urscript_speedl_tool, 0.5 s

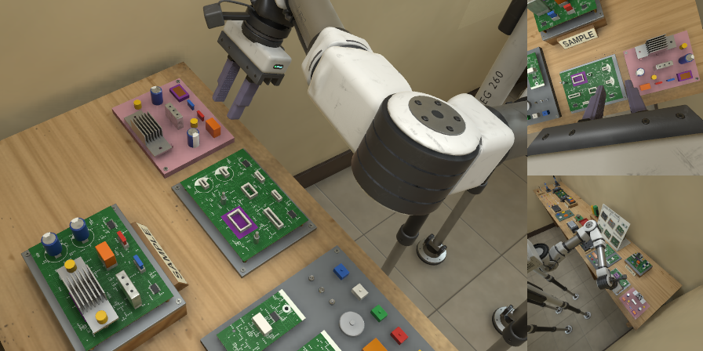R -15 610 593, -37 89 -27, -55 2 83, 35. Base. Camera 758, 5 80 60, 100 -7 0

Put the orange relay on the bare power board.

speedl(in_tool([-0.013, 0.050, 0.021, 0.05, -0.03, -0.09]), a=5)
rq_move(174)
set_base([0.000, 0.000, 0.000])
